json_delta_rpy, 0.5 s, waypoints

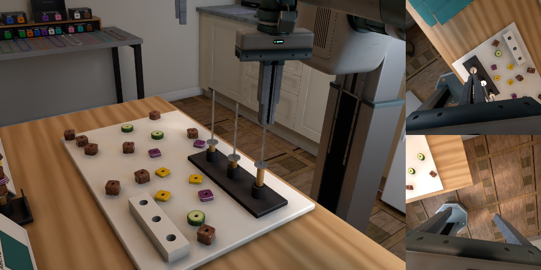R 449 -369 294, 0 0 -100, -14 -99 0, 128. L 467 377 217, 0 0 -100, 99 -16 0, 4. Base. Camera 775 934 496, -27 -85 -46, -95 30 1

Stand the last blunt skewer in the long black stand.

{"right": {"position": {"x": 0.2, "y": 0.0, "z": -0.1}}, "left": {"position": {"x": 0.0, "y": 0.1, "z": -27.5}, "rotation": {"roll": -0.1, "pitch": -0.1, "yaw": 0.0}, "grip": 0.00}, "base": {"forward": 0.0, "left": 0.1, "turn_left": 0.0}}
